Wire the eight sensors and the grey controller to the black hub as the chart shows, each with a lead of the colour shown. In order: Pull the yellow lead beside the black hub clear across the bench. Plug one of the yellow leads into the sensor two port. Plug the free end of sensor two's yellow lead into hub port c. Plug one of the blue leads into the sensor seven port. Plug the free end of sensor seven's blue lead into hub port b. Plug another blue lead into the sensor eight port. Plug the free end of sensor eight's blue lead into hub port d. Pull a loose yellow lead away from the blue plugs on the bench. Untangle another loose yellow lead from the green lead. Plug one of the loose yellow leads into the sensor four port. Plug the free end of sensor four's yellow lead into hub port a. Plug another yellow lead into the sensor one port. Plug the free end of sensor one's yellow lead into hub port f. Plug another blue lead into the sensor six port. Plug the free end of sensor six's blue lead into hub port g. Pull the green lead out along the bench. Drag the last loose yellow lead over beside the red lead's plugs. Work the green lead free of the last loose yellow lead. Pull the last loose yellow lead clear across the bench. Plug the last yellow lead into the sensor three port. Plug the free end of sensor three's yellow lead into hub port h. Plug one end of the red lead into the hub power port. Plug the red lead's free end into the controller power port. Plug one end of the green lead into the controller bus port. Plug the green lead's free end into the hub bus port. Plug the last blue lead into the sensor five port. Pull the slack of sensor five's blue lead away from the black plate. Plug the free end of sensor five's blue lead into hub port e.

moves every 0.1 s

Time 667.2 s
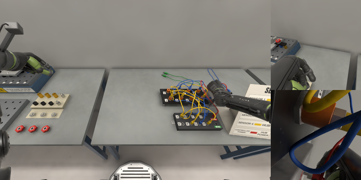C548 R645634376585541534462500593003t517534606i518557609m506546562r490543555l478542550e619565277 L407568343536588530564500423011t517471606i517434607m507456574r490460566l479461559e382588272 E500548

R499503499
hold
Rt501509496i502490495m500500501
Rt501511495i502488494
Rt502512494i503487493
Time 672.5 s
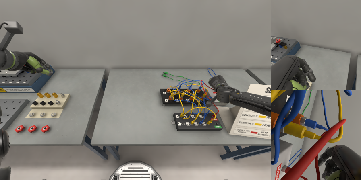C548 R639619372585541535462500593050t514500620i515585620m506543574r490540566l478539559e624558270 L407568343536588530564500423011t517471606i517434607m507456574r490460566l479461559e382588272 E500548

R511483504t499501499
R508481504t499504499
R506480503t500505499
R503479502t500505499e501490500
R501480501t500505499
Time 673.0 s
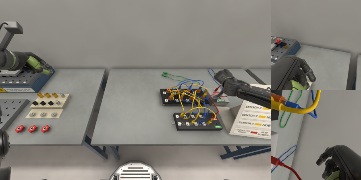C548 R643610375585541534462500593045t514505619i515587621m506543574r490540566l478539559e625554269 L407568343536588530564500423011t517471606i517434607m507456574r490460566l479461559e382588272 E500548

R499483500t497504499
R499487499499500500500t496503499
R499492499t497501499
hold
hold
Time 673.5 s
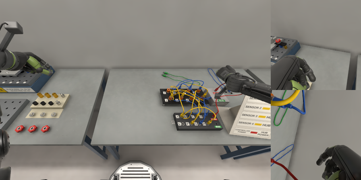C548 R643605375585541534462500593040t513511618i515587621m506543574r490540566l478539559e625552268 L407568343536588530564500423011t517471606i517434607m507456574r490460566l479461559e382588272 E500548

hold
R490498498
R481498497t499498500
R473498498
R469498499
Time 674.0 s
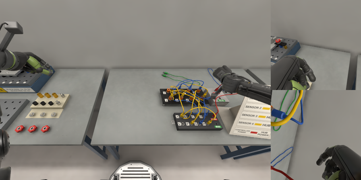C548 R636605375585541534462500593041t513510618i515587621m506543574r490540566l478539559e625553269 L407568343536588530564500423011t517471606i517434607m507456574r490460566l479461559e382588272 E500548

R468496503
R469494507t500499500
R470492510t500499500
R471490511e489496520
R476491509e490494518
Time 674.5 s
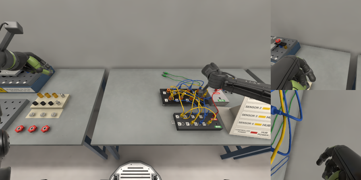C548 R620602379584541534462500593043t514508618i515587621m506543574r490540566l478539559e620552277 L407568343536588530564500423011t517471606i517434607m507456574r490460566l479461559e382588272 E500548

R483493507t500499500
R492497503t501498502
hold
hold
hold
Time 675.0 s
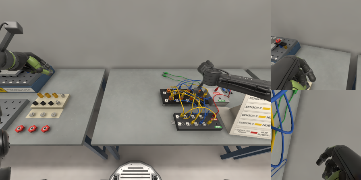C548 R616601381585541534462500593044t514506620i515587621m506543574r490540566l478539559e619551280 L407568343536588530564500423011t517471606i517434607m507456574r490460566l479461559e382588272 E500548

hold
hold
R501499499
hold
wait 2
B501500503
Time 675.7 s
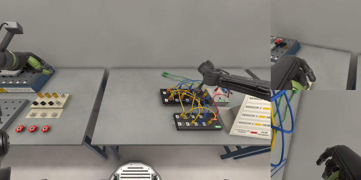C548 R616601381585541534462500593044t514506620i515587621m506543574r490540566l478539559e619551280 L407568343536588530564500423011t517471606i517434607m507456574r490460566l479461559e382588272 E500548

B502499514
B504498528
B506498542
B508498554
B510497563
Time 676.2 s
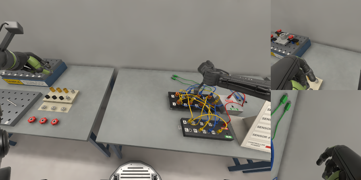C548 R616601382584541534462500593044t514506620i515587621m506543574r490540566l478539559e618551281 L407568343536588530564500423011t517471606i517434607m507456574r490460566l479461559e382588272 E500548

B511497569
B511497572
B510497571
B510497567
B509497561
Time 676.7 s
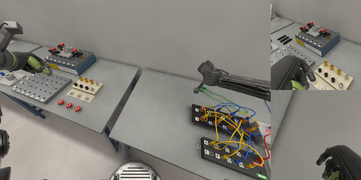C548 R616601381585541534462500593044t514506620i515587621m506543574r490540566l478539559e619551280 L407568343536588530564500423011t517471606i517434607m507456574r490460566l479461559e382588272 E500548

B507498551
R500499499 B506499538
B504499524
B501499510
hold
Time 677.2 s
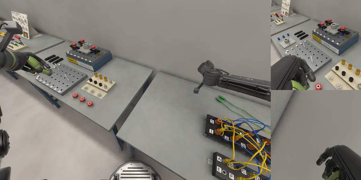C548 R616601381585541534463500593044t514506620i515587621m506543574r490540566l478539559e619551280 L407568343536588530564500423011t517471606i517434607m507456574r490460566l479461559e382588271 E500548

hold
R503501497501503504500t501498504i500502504 B500500500
R506503497502506508500t502498504
R509504495502509511500t502498503
R511505493502510513500t500499501
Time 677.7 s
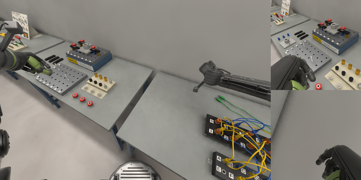C548 R618603380583549528471495595048t516504624i515590625m506543574r490540566l478539559e619552280 L407568343536588530564500423011t517471606i517434607m507456574r490460566l479461559e382588272 E500548

R511505492503511514500t499500500
R512505491503511514500
R512506492503511513500
R512506493503511513500
R511505493503511514500
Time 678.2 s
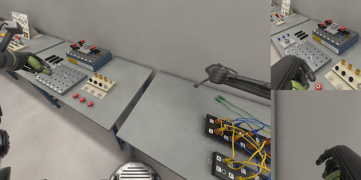C548 R624607376572568515494484599048t515504624i515590625m506543574r490540566l478539559e621553277 L407568343536588530564500423011t517471606i517434607m507456574r490460566l479461559e382588272 E500548

R512505492502511514500
R512505492502511514500
R512506492503511514500
R513506492503511513500
R512506492503511513500e503498494
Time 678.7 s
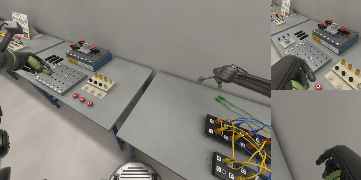C548 R631612371554584506519481596048t515504624i515590625m506543574r490540566l478539559e622554274 L407568343536588530564500423011t517471606i517434607m507456574r490460566l479461559e382588272 E500548

R512505492503511514500
R512505492503511514500
R513506491503511514500
R512506492503510514500
R513506491503511513500
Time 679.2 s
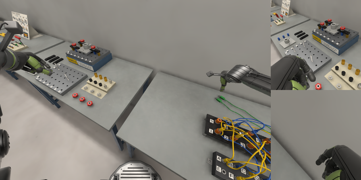C548 R637616367530595502543484589048t515504624i515590625m506543574r490540566l478539559e624554270 L407568343536588530564500423011t517471606i517434607m507456574r490460566l479461559e382588272 E500548

R512506491503511513500
R512506492503511514500
R513507491503511514500
R513507491504510513500
R513507490505510513500
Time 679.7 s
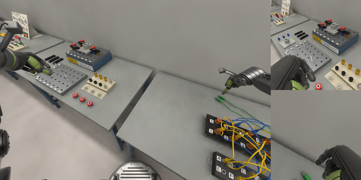C548 R643621363505600505563493577048t515504624i515590625m506543574r490540566l478539559e626556266 L407568343536588530564500423011t517471606i517434607m507456574r490460566l479461559e382588272 E500548

R513507490507511512500
R512507490508511511500
R512507489509510511500
R512507489511510511500
R512508490511510510500
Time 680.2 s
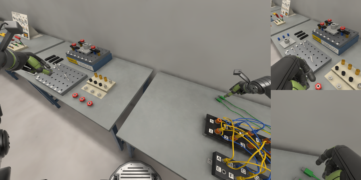C548 R649625358486597522578497562048t515504624i515590625m506543574r490540566l478539559e628557259 L407568343536588530564500423011t517471606i517434607m507456574r490460566l479461559e382588272 E500548

R511511490511510509500
R510518492511510509500
R507525494510508508500
R502526499506505505500
R499523502
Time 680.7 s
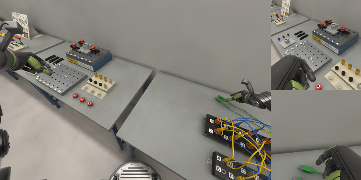C548 R653636356477588541587500549048t515504624i515590625m506543574r490540566l478539559e628561257 L407568343536588530564500423011t517471606i517434607m507456574r490460566l479461559e382588272 E500548

R497513502
hold
hold
R500498499
hold
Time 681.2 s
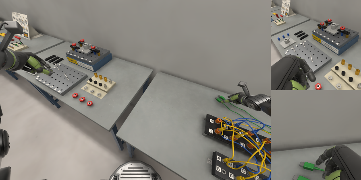C548 R653640357477588541587500549048t515504624i515590625m506543574r490540566l478539559e628562259 L407568343536588530564500423011t517471606i517434607m507456574r490460566l479461559e382588272 E500548

R498499500
R491503501500501500500e499499504
R484508502
R483515503500501499500
R485520502500502499500
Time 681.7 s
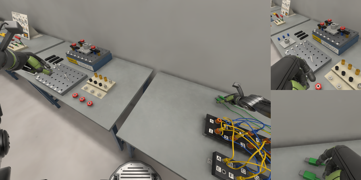C548 R648644358477588541588500548048t515504624i515590625m506543574r490540566l478539559e627564261 L407568343536588530564500423011t517471606i517434607m507456574r490460566l479461559e382588272 E500548

R491516501
R496508499
R495503496
R490499494
R488498493
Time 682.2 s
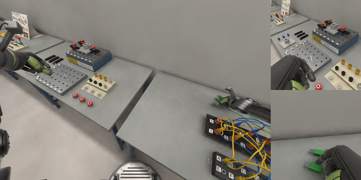C548 R644649357478588542588500547048t515504624i515590625m506543574r490540566l478539559e626566261 L407568343536588530564500423011t517471606i517434607m507456574r490460566l479461559e382588272 E500548

R489498493
R495496497
R502494501
hold
hold
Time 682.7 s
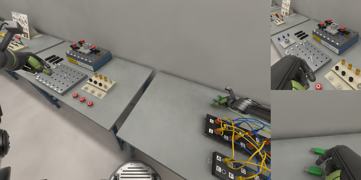C548 R642648357478588542588500547048t515504624i515590625m506543574r490540566l478539559e627566260 L407568343536588530564500423011t517471606i517434607m507456574r490460566l479461559e382588272 E500548

hold
R500498499
hold
R501499499500499500500t500501498i499497495
R504500501499496500500t501508493i501488483
R509501502499492500500t501511484i501489484
R512501503500490501500t500509485i501491489
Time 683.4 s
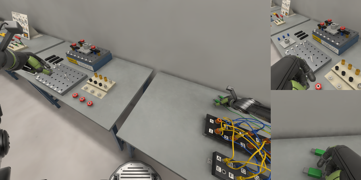C548 R644649357476589539585500552033t516512616i516578610m506543574r490540566l478539559e627565261 L407568343536588530564500423011t517471606i517434607m507456574r490460566l479461559e382588272 E500548

R511500503501490501500t500509490i501491497
R507498502t501510497i501495500
R503498500500498499500t501505499i501495500
Ri500496500
Rt500500499i500497500
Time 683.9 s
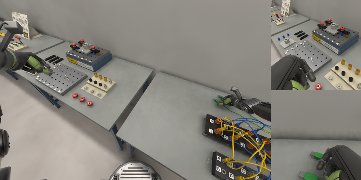C548 R648649358472588537580500560018t517523606i517568608m506543574r490540566l478539559e626564264 L407568343536588530564500423011t517471606i517434607m507456574r490460566l479461559e382588272 E500548

Rt500501500
Rt500504500
Rt500501500i500498499
Rt500504499i501494498m500500498r500501498l501500498
R499499500t500501500i500498500m500500499r500501500l501500500
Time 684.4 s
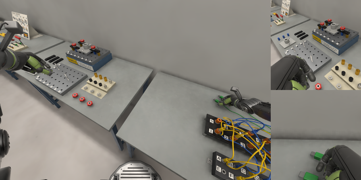C548 R648649358472588537580500560013t517526606i518564607m506543573r490540565l479539558e626564264 L407568343536588530564500423011t517471606i517434607m507456574r490460566l479461559e382588272 E500548

R498501500t500505499i500497499m500500498r500500498l500500499
R498502500t500500501i499503501m500500501r500500501l500500501
R498501500
R499500500
R499499500
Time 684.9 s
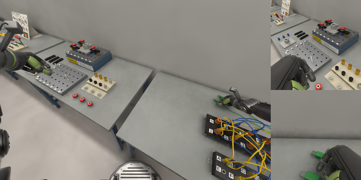C548 R647650359472588537580500560013t517527607i517566608m506543574r491540566l479539559e625565265 L407568343536588530564500423011t517471606i517434607m507456574r490460566l479461559e382588272 E500548

hold
hold
hold
hold
R499498499
R498498500
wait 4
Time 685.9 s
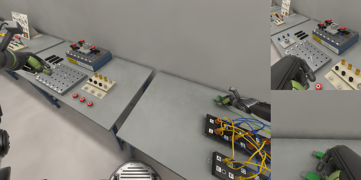C548 R647650359472588537580500560013t517527607i517567608m506543574r491540566l479539559e625565265 L407568343536588530564500423011t517471606i517434607m507456574r490460566l479461559e382588272 E500548

R500501498501501500500
R500504498
R500505498
R499504499
R500504499
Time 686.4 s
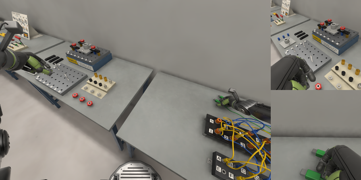C548 R647653359472588538580500559013t517527607i517567608m506543574r491540566l479539559e625567265 L407568343536588530564500423011t517471606i517434607m507456574r490460566l479461559e382588272 E500548

R500504499
R499504499
R499504500
R499498499
R499498499i500501500
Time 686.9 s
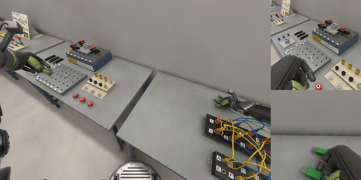C548 R647654359472588538580500559013t517527606i517567608m506543574r491540566l479539559e624568266 L407568343536588530564500423011t517471606i517434607m507456574r490460566l479461559e382588272 E500548

Rm500500501
hold
hold
hold
R499499500t500505500i500495501
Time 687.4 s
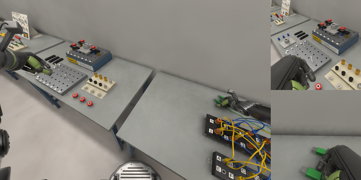C548 R647654359472588538580500559014t517527607i517567608m506543575r491540566l479539559e624568266 L407568343536588530564500423011t517471606i517434607m507456574r490460566l479461559e382588272 E500548

hold
Ri500495500
R499499499i501494500
Rt500501500i501494500
Rt500502500i500499500
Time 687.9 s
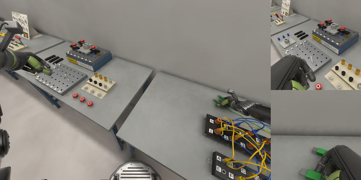C548 R647654359472588538580500559005t517531607i518560609m506543575r491540566l479539559e624568266 L407568343536588530564500423011t517471606i517434607m507456574r490460566l479461559e382588272 E500548

Rt500500498i500499498m500500499
Rt501502498i501496497m500500497r500500498l500501498
Rt501504497i501494496r500500497l501500497
Rt501502499i501497499m500500497l501500497
R499499499t500500499i500498500m500500497r499500497l500500498
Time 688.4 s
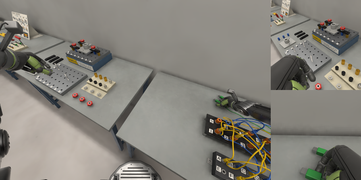C548 R647654359472588538580500559004t518532606i518560608m506543571r491540563l479539556e624568266 L407568343536588530564500423011t517471606i517434607m507456574r490460566l479461559e382588272 E500548

Rt499500500m500500497r499500497l500500498
Ri500498499m500500497r500500497l500501498
Rt500502500i501496499r500501498
hold
R499497499t500503499
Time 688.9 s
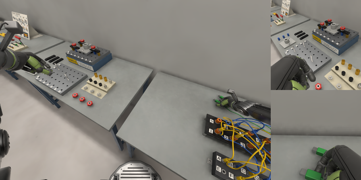C548 R647654359472588538580500559004t518532606i519559608m506543567r490541560l479540554e624568266 L407568343536588530564500423011t517471606i517434607m507456574r490460566l479461559e382588272 E500548

R499485499t501506497i501493497m500501499r500501499l500500499
R499471499i501493496m500501498r500501498l500501498
R500459498500500499500i501492496m500500497
R500452495498501498500t500507497m500500497r500501498l500501498
R502451489495503496500t500508496i501490495m500501498r500501498
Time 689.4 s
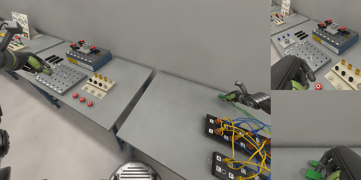C548 R647636357475590537582499558004t518533606i518559608m506544564r490542557l478541552e628560259 L407568343536588530564500423011t517471606i517434607m507456574r490460566l479461559e382588272 E500548

R505453484493505494500t500510495i502489494
R508455479491507492500t501511494i503487492m500501499
R509457477490508491500t501513493i503486491
R509459476489509490500t501514492i502485490
R509460476489509490500
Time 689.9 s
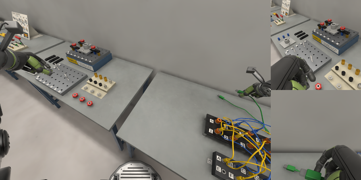C548 R653613346495597522589494546005t517533606i519559609m506545563r490543556l478542551e631553248 L407568343536588530564500423011t517471606i517434607m507456574r490460566l479461559e382588272 E500548

R510461476489509490500
R510463477489509490500t502514492
R508469481490507492500
R506477486493505494500
R502488493496503497500
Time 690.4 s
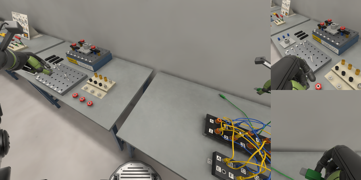C548 R658597335511599507593488535005t518533606i519559608m506545563r490543556l478542551e631551246 L407568343536588530564500423011t517471606i517434607m507456574r490460566l479461559e382588272 E500548

R500496497t501512493i502486491r499501499
Rt501508496i502490494
Rt501505497i499492495
hold
hold
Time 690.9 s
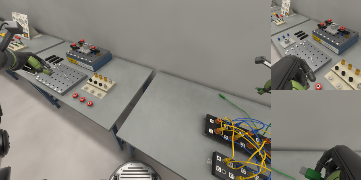C548 R658597335511599506593488534005t519533606i519559608m506545563r489543556l478542551e631551246 L407568343536588530564500423011t517471606i517434607m507456574r490460566l479461559e382588272 E500548

hold
R500499499
hold
hold
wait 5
Re500505500 Le500499500
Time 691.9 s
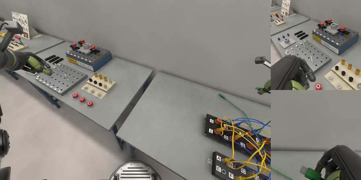C548 R658597335511599506593488534005t519533606i519559608m506545563r489543556l478542551e631551246 L407568343536588530564500423011t517471606i517434607m507456574r490460566l479461559e382588272 E500548

hold
hold
Re500505500 Le500500500
hold
Re500506500 Le500500500
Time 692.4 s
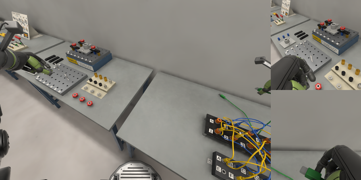C548 R658597335511599506593488535005t519533606i519559608m506545563r489543556l478542551e631554246 L407568343536588530564500423011t517471606i517434607m507456574r490460566l479461559e382588272 E500548

hold
Re500507501 Le500500500
hold
Re499510501 Le500500500
Re499512500
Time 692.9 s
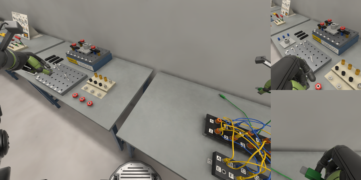C548 R658597335511599506593488534005t519533606i519559608m506545563r489543556l478542551e631557246 L407568343536588530564500423011t517471606i517434607m507456574r490460566l479461559e382588272 E500548

Re498515503
R499497500t499505497e497518504
Re496521504
Re495524505
R499498499500499499500e493528506
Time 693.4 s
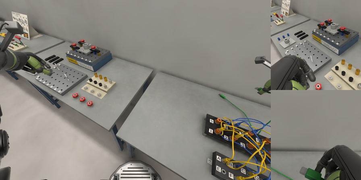C548 R658597335511599506593488534005t518533606i519559608m506545563r489543556l478542551e629567248 L407568343536588530564500423011t517471606i517434607m507456574r490460566l479461559e382588272 E500548

Re490532509
R499498499e488532512
Rt499506497e488527512
hold
Rt500505497
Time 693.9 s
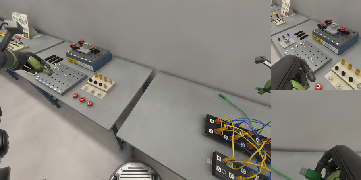C548 R658597335511599505593488535005t518533606i519559608m506545563r489543556l478542551e624581252 L407568343536588530564500423011t517471606i517434607m507456574r490460566l479461559e382588272 E500548

hold
hold
hold
R503499489497498497500
R507499478493496494500
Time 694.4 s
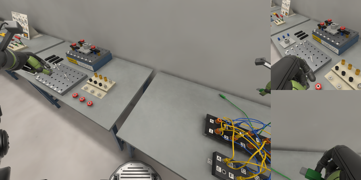C548 R660597332514599502592486537005t518533606i519559608m506545563r489543556l478542551e625580250 L407568343536588530564500423011t517471606i517434607m507456574r490460566l479461559e382588272 E500548

R509499470489494493500
R510499465487493491500
R511499463486493490500
R511500463486492490500t500506497
R511500464486492491500t500508496i502490494
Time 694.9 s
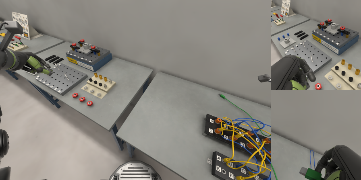C548 R666597312532593482582482554005t518533606i519559608m506545563r489543556l478542551e627579237 L407568343536588530564500423011t517471606i517434607m507456574r490460566l479461559e382588272 E500548

R511500463486493491500t500509495i502488493
R512500463486493490500t500508496i501489494
R512501463486492490500t501509495i502488493
R511501463486492490500t500508496i502489494
R511501462486493490500t500505497i502492495
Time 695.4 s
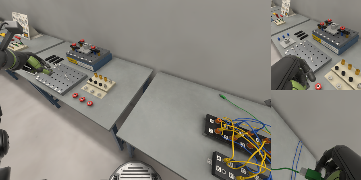C548 R674597292552578465570485569005t518533606i518559608m506545563r489543556l478542551e622586222 L407568343536588530564500423011t517471606i517434607m507456574r490460566l479461559e382588272 E500548

R511502462486493490500i501492495
R512504462487492490500e486504465
R512508463487492490500
R512511462486493490500
R512515462486493490500
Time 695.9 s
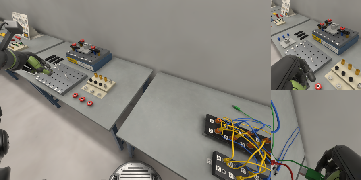C548 R681601271570556456557493582005t518533606i519559608m506545563r489543556l478542551e614589203 L407568343536588530564500423011t517471606i517434607m507456574r490460566l479461559e382588273 E500548

R511520464487493490500e472511469
R509532471490494492500e471516477
R506541479493496494500
R503538489496498497500
R500529497498499499500
